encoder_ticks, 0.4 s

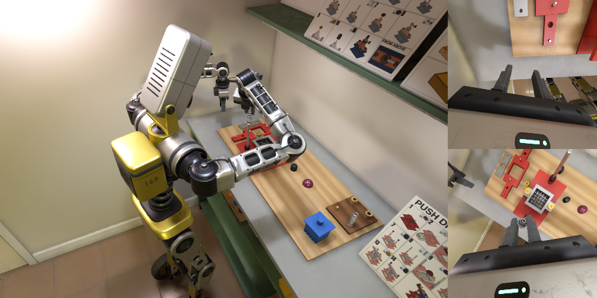R joints 92 18 -63 104 78 -101 51, 440 4 331, 36 22 -91, 51 -86 0, 18. L joints 93 48 -90 84 92 -92 6, 509 280 184, 0 0 -100, -50 -87 0, 42. Torso joints 477. Base. Camera -258 -700 987, 46 59 -66, 79 -62 0
3098,2255,1329,3233,2936,898,2630,18,3103,2596,1024,2998,3093,998,2111,42,477,0,0,2048

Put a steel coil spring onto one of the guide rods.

3083,2261,1321,3246,2925,906,2634,0,3103,2597,1024,2999,3093,998,2112,42,477,0,0,2048
